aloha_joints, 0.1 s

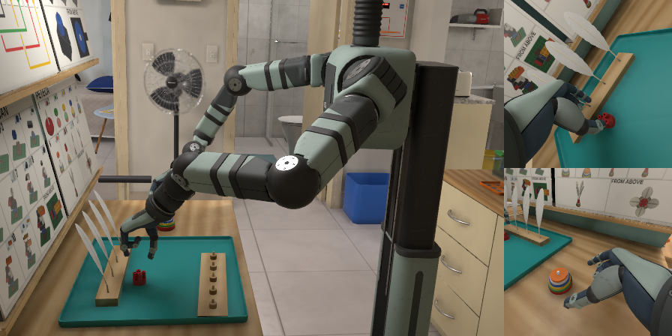R joints 86 15 -10 61 -61 5 3, 556 -161 857, -15 69 -71, 98 21 0, 50, tips 13 -4 105, 13 82 105, 5 37 62, -8 34 55. L joints 46 47 122 93 44 39 -84, 553 208 871, 1 -5 -100, -99 12 -2, 27, tips 13 -12 105, 13 -66 105, 6 -37 62, -9 -34 55. Torso joints 819. Base. Camera 325 1257 1364, -1 -96 -27, -100 0 4
[0.807, 0.813, 2.122, 1.632, 0.765, 0.681, -1.464, 0.33, 0.013, -0.012, 0.105, 0.013, -0.066, 0.105, 0.006, -0.037, 0.062, -0.009, -0.034, 0.055, 1.502, 0.268, -0.182, 1.065, -1.064, 0.087, 0.058, 0.62, 0.013, -0.004, 0.105, 0.013, 0.082, 0.105, 0.005, 0.037, 0.062, -0.008, 0.034, 0.055, 0.819, 0.000, 0.000, 0.000]

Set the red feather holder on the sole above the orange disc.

[0.814, 0.855, 2.113, 1.619, 0.754, 0.643, -1.514, 0.33, 0.013, -0.013, 0.105, 0.013, -0.066, 0.105, 0.006, -0.037, 0.062, -0.008, -0.034, 0.055, 1.478, 0.235, -0.162, 1.071, -1.035, 0.123, 0.050, 0.61, 0.013, -0.003, 0.105, 0.013, 0.082, 0.105, 0.006, 0.037, 0.062, -0.008, 0.034, 0.055, 0.818, 0.000, 0.000, 0.000]
